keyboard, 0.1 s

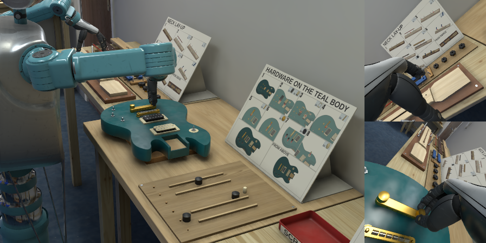R -95 669 1651, 1 100 -1, -16 1 99, 9, tips 15 35 124, 24 59 125, 6 58 125. L -365 564 1928, 0 100 0, -85 0 -53, 96, tips 15 12 123, 21 -106 124, 4 -106 125. Base. Camera 1612, 1 41 91, 100 -1 0

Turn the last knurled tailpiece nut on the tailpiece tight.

R> e8 x9
